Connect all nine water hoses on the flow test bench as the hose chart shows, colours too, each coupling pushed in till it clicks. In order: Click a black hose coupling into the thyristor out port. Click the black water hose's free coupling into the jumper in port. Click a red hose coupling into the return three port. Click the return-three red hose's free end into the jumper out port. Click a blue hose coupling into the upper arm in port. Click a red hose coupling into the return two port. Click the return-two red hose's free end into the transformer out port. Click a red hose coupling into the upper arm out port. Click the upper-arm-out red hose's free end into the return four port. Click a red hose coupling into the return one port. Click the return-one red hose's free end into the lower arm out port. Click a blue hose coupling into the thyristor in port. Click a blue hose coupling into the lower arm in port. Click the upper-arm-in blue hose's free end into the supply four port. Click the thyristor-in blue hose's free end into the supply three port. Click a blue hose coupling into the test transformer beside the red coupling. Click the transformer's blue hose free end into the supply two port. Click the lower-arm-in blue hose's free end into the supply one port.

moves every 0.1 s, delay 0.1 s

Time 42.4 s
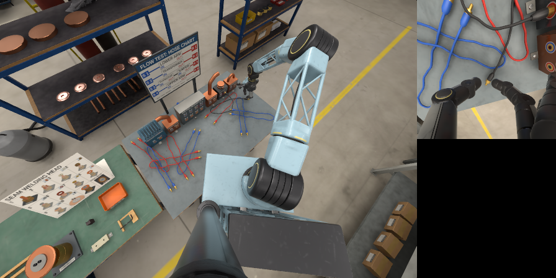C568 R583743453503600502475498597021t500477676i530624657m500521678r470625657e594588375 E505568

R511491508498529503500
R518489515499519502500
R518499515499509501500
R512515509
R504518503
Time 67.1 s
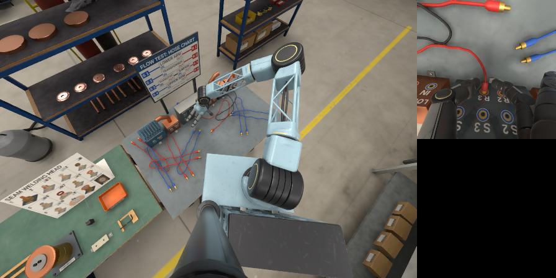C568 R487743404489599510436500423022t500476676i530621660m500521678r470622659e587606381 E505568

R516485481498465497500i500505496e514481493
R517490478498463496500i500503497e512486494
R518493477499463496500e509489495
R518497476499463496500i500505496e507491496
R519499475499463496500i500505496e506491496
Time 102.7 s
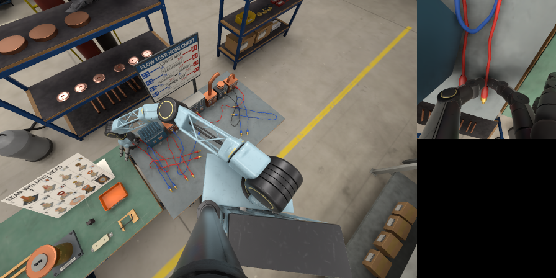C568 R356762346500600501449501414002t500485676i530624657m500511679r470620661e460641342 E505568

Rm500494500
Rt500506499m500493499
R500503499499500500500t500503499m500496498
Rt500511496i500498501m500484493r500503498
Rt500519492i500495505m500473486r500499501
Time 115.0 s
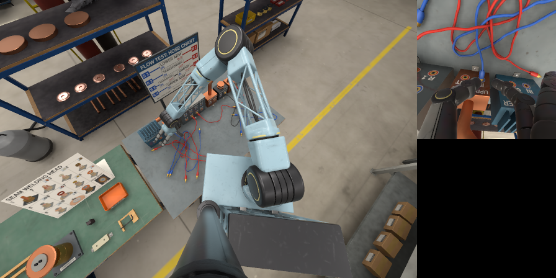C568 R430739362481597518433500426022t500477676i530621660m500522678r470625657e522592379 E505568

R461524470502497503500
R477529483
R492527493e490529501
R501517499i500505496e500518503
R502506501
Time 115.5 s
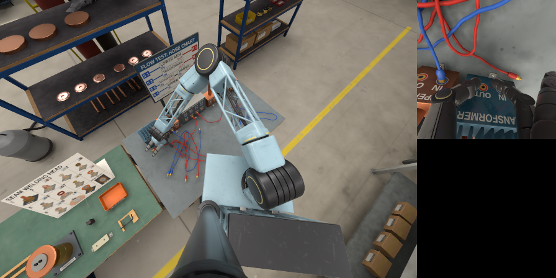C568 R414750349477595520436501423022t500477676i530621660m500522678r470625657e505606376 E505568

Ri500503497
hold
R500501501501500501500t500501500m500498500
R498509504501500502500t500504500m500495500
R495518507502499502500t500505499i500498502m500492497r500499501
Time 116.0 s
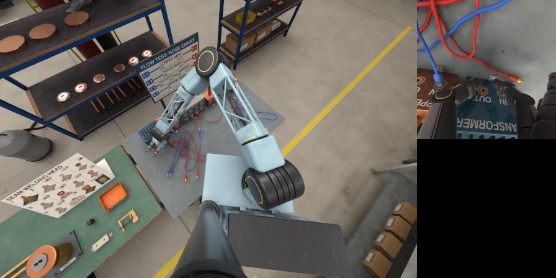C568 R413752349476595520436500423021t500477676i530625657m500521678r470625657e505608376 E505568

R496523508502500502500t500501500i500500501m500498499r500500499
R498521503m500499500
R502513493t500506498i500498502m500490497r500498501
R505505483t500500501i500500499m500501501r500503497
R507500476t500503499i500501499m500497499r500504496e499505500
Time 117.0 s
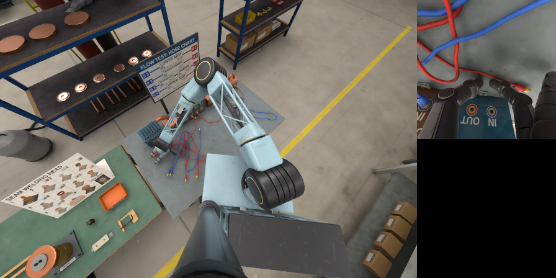C568 R416761338473594522436500423012t500481676i530622659m500516677r470623659e503619376 E505568

R508500476
R506499480r500501499
R503492490m500502501
R500484500
R499479506
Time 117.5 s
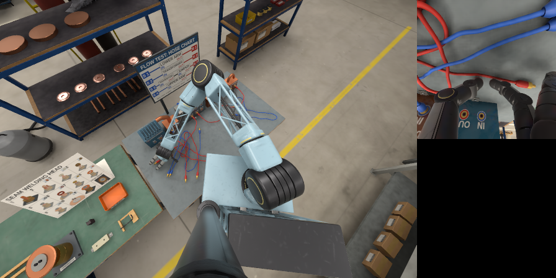C568 R419759327473594522436500423013t500481676i530622659m500517678r470624657e500618375 E505568

R499480504m500499500e506483502
R500488501m500499500e505491502
R500495501
hold
hold
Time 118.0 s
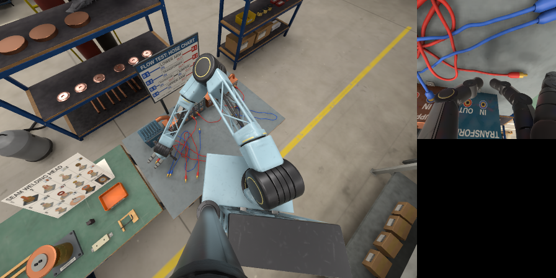C568 R419752329473594522436500423013t500481676i530622659m500517678r470624657e502614375 E505568

hold
hold
R500489500500499500500t500499500m500501500
R499478500500496500500t500496500m500504500
R498475499498487498500
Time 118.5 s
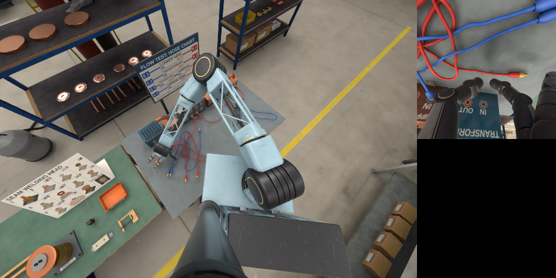C568 R419750329473594522437500422013t500480676i530622659m500517678r470624657e503610375 E505568

R497480498497478496500e504464496
R495484497497472494500e498464492
R494487495497471494500e492465488
R492490494498472494500e481461480
R491493493498474495500e469457470
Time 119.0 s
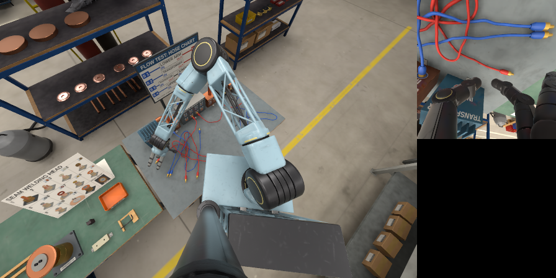C568 R417742327474596509469501405020t500477676i530622659m500521678r470625657e502595372 E505568

R491494493499475495500e464457464
R490494493500476495500e471472471
R491496492500476494500e483491485
R491498493500476494500e492506497
R490499491501474494500e494514502
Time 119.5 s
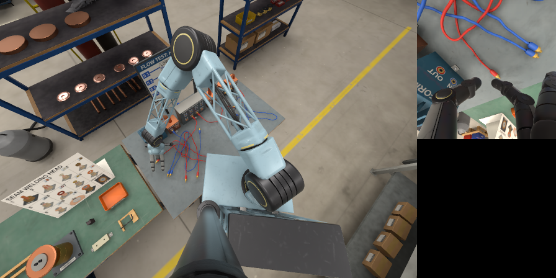C568 R413739324482598498514501401020t500477676i530622659m500521678r470625657e488580359 E505568

R489500490502472494500e493518503
R488500488503469494500
R488502488504467494500
R487503487504468495500
R487505486505470495500
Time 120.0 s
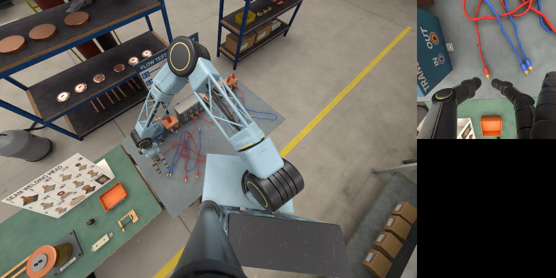C568 R408739318495600496561500421020t500477676i530622659m500521678r470625657e483587358 E505568

R489510490504478497500
R492517492502489499500
R497517496e492515498
hold
R500501499
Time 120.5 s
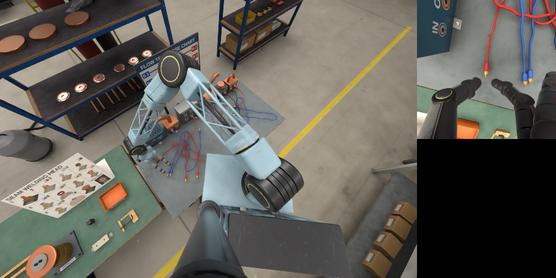C568 R403745313500600500583500444020t500477676i530622659m500521678r470625657e475595354 E505568

hold
R500500500
hold
R501501502t500502500i500503497m500497500
R505507506500501500500i500502498m500496499
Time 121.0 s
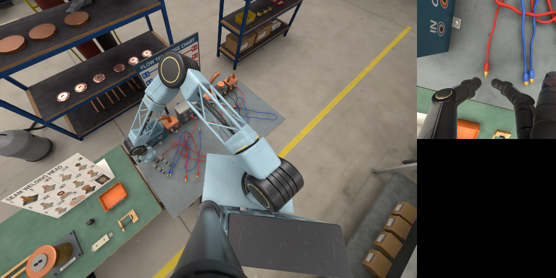C568 R403745313500600500583500444020t500477676i530622659m500521678r470625657e475595354 E505568

R509514511t500509497i500499500m500486495r500495504
R511519514500502500500t500502500i500503497m500499500r500501500
R512521515t500506498i500503497m500492497r500498502
R511523514t500498501i500508493m500505502r500502498
R509524511500501500500i500505496e502518506
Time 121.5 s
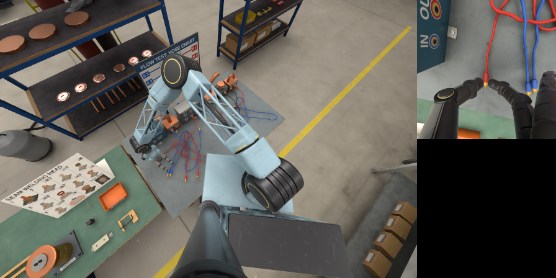C568 R407752319500600500581500442007t500482675i530619662m500513676r470623658e476599357 E505568

R506522507i500505496m500506502e499517503
R503517503e498513501
R501509501e497507499
Rr500501500e498502499
Rt500499501i500502498
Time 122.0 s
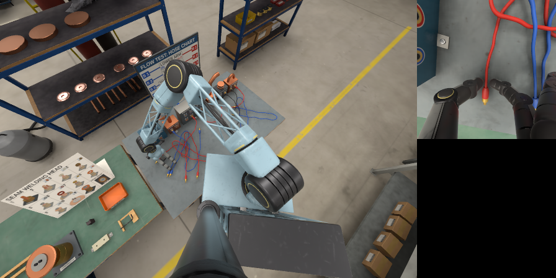C568 R409762322500600500581500441013t500481675i530623658m500517678r470624657e477606359 E505568

hold
hold
R500501498t500500501i500502498m500499501
R500500497t500503501m500496501
R500501497t500504500m500495500
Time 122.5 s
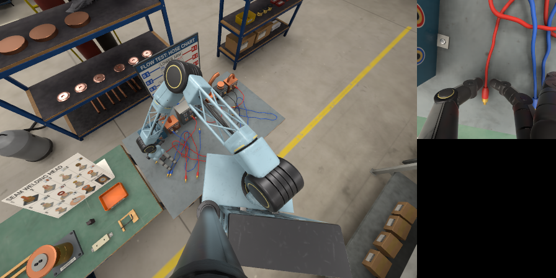C568 R409762322500600500581500441012t500481676i530622659m500517678r470625657e476606358 E505568

Rt500505500m500494500
R501502499t500505500m500494500
R501502499t500505500m500495500
Rt500505500m500494500
Rt500506499m500493499
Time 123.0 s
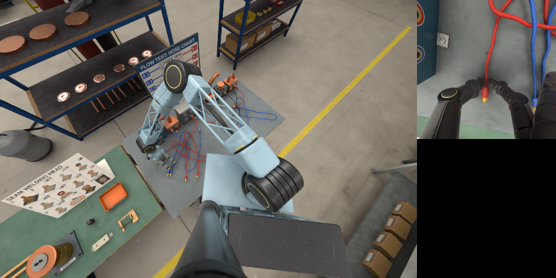C568 R409762321500600500581500441002t500485676i530622659m500511679r470625657e476606358 E505568

Rt500507499m500492499
Rt500507497i500502498m500490496r500499501
Rt500515493i500499501m500478489r500496503
R501502500t500523489i500495504m500467481r500492507
R502496500t500524488i500492506m500465480r500493506
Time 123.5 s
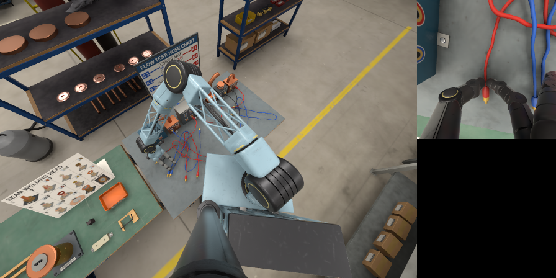C568 R409762321500600500581500441000t500486677i530620661m500509679r470621660e476605358 E505568

R502489501i500491507m500466480r500492506
R502481502t500524488i500492506r500492506
R502479503i500492505r500492506e508486503
R503480502i500496503r500492505e509488504
R502484502i500496502r500495503
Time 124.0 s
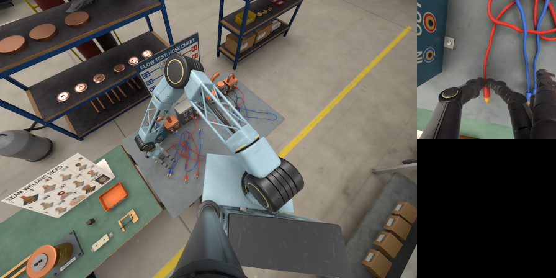C568 R410755322500600500581500441000t500486677i530608670m500508679r470610669e478600359 E505568

R501490501i500496502
R501497500i500499500r500496502
Rr500495503
Rr500495503
Rr500496502
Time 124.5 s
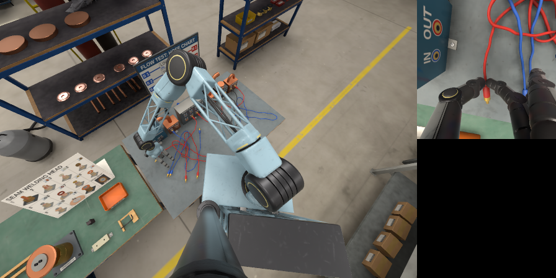C568 R410751323500600500581500441000t500486677i530601675m500508679r470603673e480597359 E505568

hold
hold
Rr500498501
R501498500r500498501
R505492502500501500500r500498501
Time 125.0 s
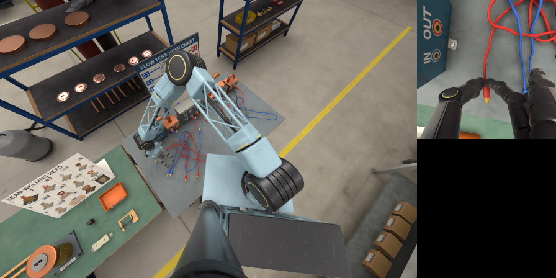C568 R410751323500600500581500441000t500486677i530601675m500508679r470599675e480597360 E505568

R511485505500504500500
R514485507500514500500r500499500
R514491507500525500500r500499500
R513497506500533500500r500498500e506489500
R513499506500537500500r500498501e505491500
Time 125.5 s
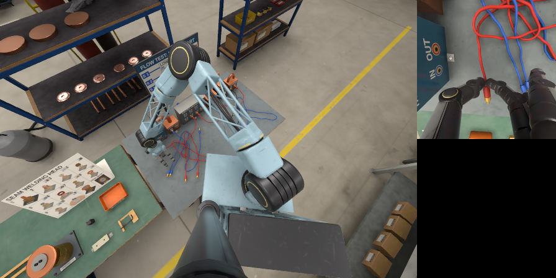C568 R416746326500600500564500423000t500486677i530601675m500508679r470596676e484591360 E505568

R513499507500538500500e504490499
R513499508500537500500e503489498
R513501507500537500500e502490498
R512501508500537500500
R511501510500538500500
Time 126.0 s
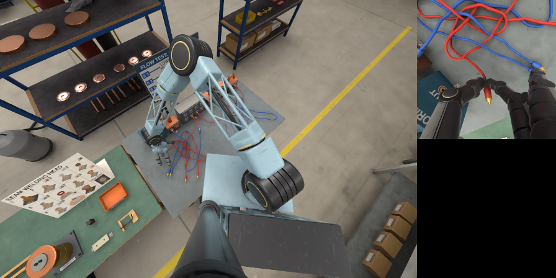C568 R422746329499600500502500400000t500486677i530601675m500508679r470595677e486585359 E505568

R509502511500538500500
R506504512500537500500e500496498
R502504513500537500500e499500499
R500505513500536500500
R496506513500532500500
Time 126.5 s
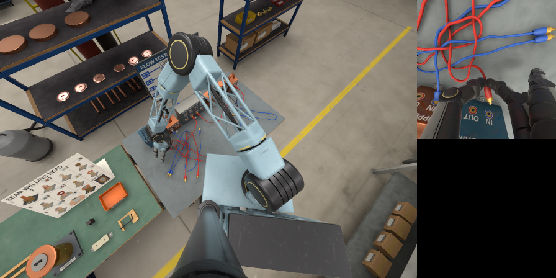C568 R425748336499600501434500424000t500486677i530601675m500508679r470595677e485582357 E505568

R491509515500521500500
R487511517500510500500
R491508513
Rt500522489m500469482
R500499500501500501500t500523489m500468482
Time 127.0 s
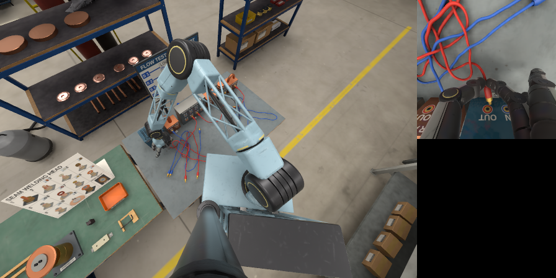C568 R421752342500600501421500439000t500486677i530601675m500508679r470595677e484587358 E505568

Rt500518492i500506496m500474487r500499500
Rt500513495m500483492r500498501
Rr500499500
hold
Rr500501499
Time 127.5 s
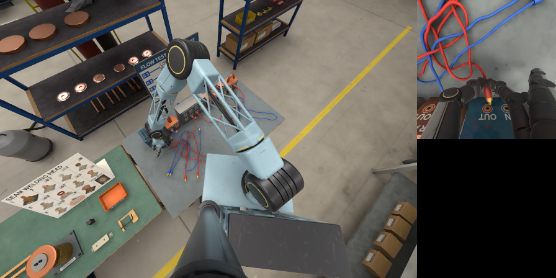C568 R421752342499600502421500439000t500486677i530601675m500509679r470593677e483586358 E505568

R500500501i500507496
R500500504498500499500
R500500506497500498500
R499500507496500497500
R499501506496500497500
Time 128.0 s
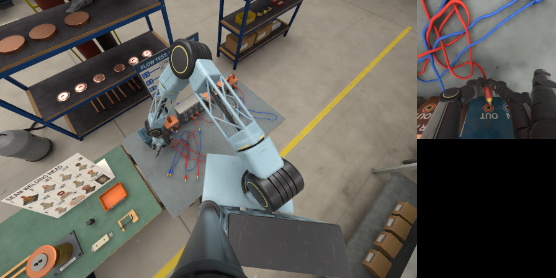C568 R421752343501600499421500439000t500486677i530606671m500509679r470594676e485588360 E505568

R498501506497500498500m500482491
R498500506497500498500t500514494m500481491
R497500505
R496500505
R496500506
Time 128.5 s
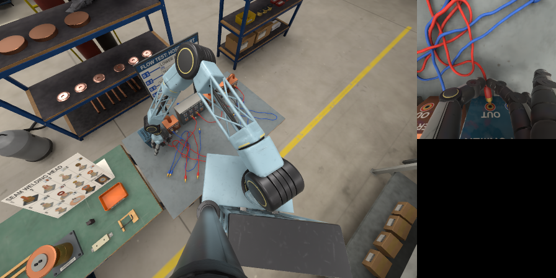C568 R419752347504600494421500439000t500487677i530607671m500509679r470594676e489594364 E505568

R496500506
R496500506
R497500504
R498499502t500513494
Rt500515493m500478489
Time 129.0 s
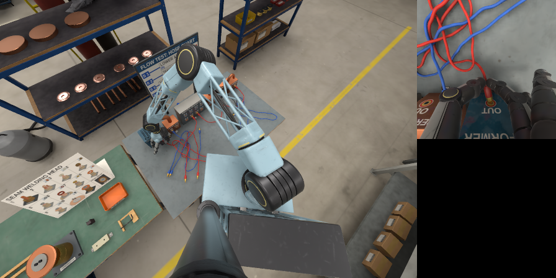C568 R418752349505600494421500439000t500486677i530607671m500509679r470594676e489595365 E505568

Rt500517492m500475487
Rt500519491m500472485
Rt500521489m500469482
Rt500523488m500467480
Rm500466480
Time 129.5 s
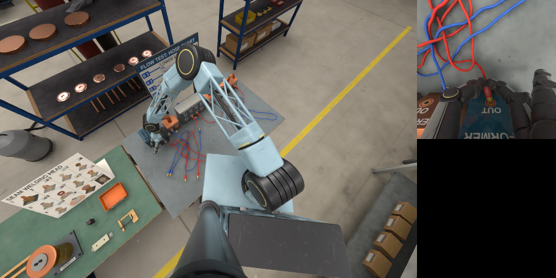C568 R418752349505600494421500439000t500487677i530607671m500508679r470594676e489595365 E505568

R498500501501500501500
R496499499503497503500
R493499497506494505500
R491498498506493505500
R491497499505495504500
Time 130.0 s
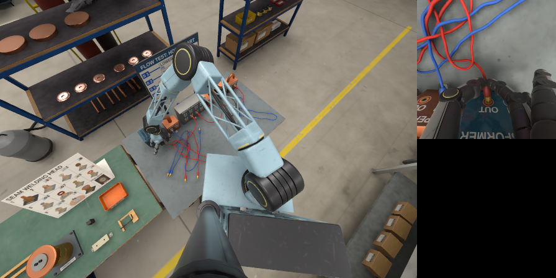C568 R416752348501600499424500435000t500487677i530607671m500508679r470594676e487593363 E505568

R492498504503497503500e497497497
R492499507
R491499510m500467481
R490499512t500519491m500472485r500502500
R491499511t500515493i500503498m500477489r500504498
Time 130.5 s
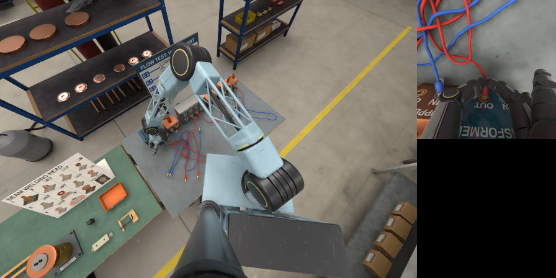C568 R413752349498600502427500432000t500487677i530607671m500508679r470594676e485592362 E505568

Rt500512495i500505496m500483492r500507497
R496498504i500506495r500509496
R501498498t500513495i500506496m500481491r500508496
R502499497t500514494i500507495m500479490
Rt500513495m500481491r500502498
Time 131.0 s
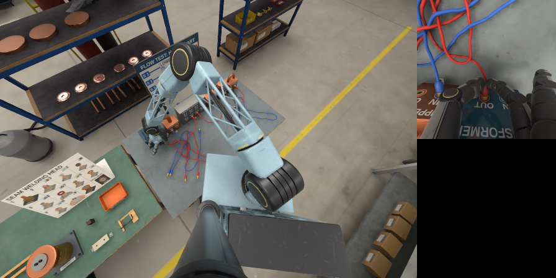C568 R414752348498600502426500432000t500487677i530609669m500509679r470605671e485592361 E505568

Rt500513494m500480490r500502499
Rt500514494m500479490r500501499
Rt500515493m500478489
Rt500516493i500503498m500477488r500499501
Rm500475487r500499501
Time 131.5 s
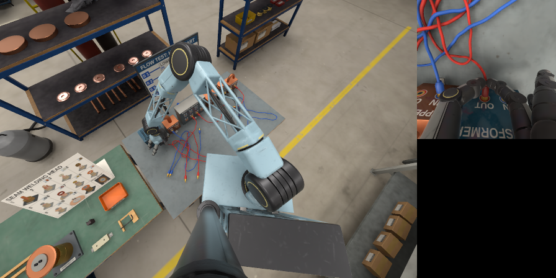C568 R414752348498600502426500432000t500487677i530612668m500509679r470607670e485591361 E505568

Rt500517492i500502499r500497501
Rt500518492m500473486r500497501
Rt500519491i500499501m500472485r500497501
Ri500498501r500498501
R499498500t500518491i500498501m500473485r500499501
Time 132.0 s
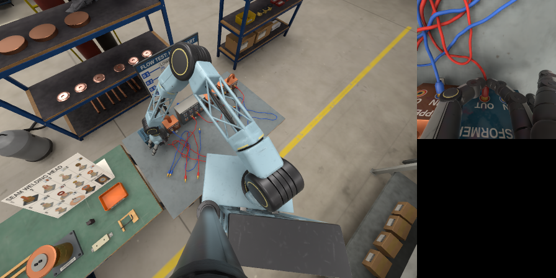C568 R414752348498600502426500432000t500487677i530613667m500509679r470603672e485591361 E505568

Rt500509495i500505496m500486492r500508496
R499497500t500496498i500516488m500503497r500515491
R499496500t500490499m500512499r500516489
R500495500t500489500i500510491m500513500r500515489
R502492497t500492501m500510501
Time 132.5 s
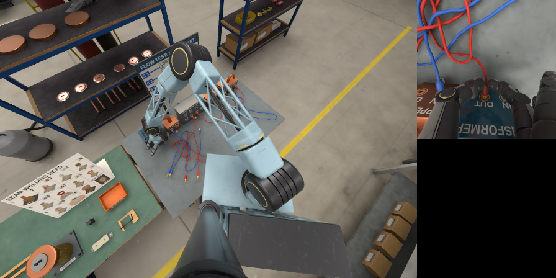C568 R414751348498600502426500432010t500482675i530620661m500515677r470618663e485590361 E505568

R504489495t500497500i500505496m500503500
R505486494i500505496
R505487495
R503492497i500504497
hold
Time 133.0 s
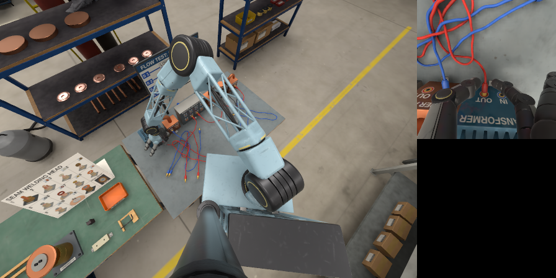C568 R416745346497600502427500432021t500477676i530624658m500521678r470624657e486584359 E505568

hold
hold
R501498500
R501494500e501495501
R500487500e500488501
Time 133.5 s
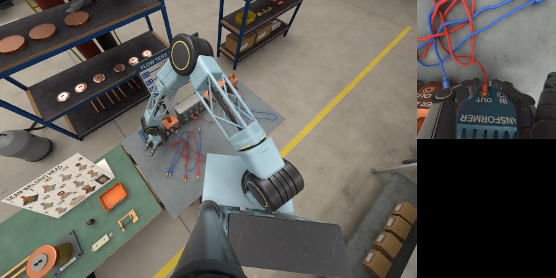C568 R416745346498600502427500432021t500477676i530624658m500521678r470624657e487584359 E505568

R500480500e500480500
R500474500e501475499
R500472500e502474499
R500475500e502476500
R501480500e500480501
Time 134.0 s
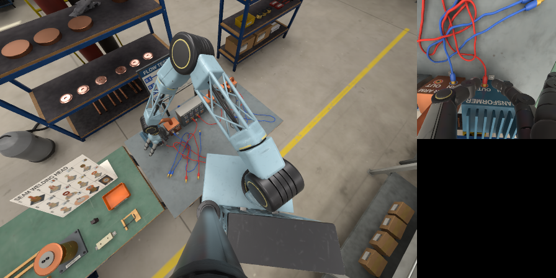C568 R416743346498600502427500432021t500477676i530624658m500521678r470624657e487584359 E505568

R501479500e500479501
R500477500e500477500
R500477500e500478500
R500478499e500479500
R500479500e500479500
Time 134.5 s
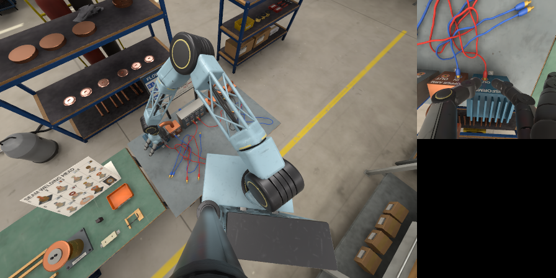C568 R416744346498600502427500432021t500477676i530624658m500521678r470624657e487583359 E505568

R501481500e499480500
R501486500e498484501
R500493500e498493501
Re499498500
hold
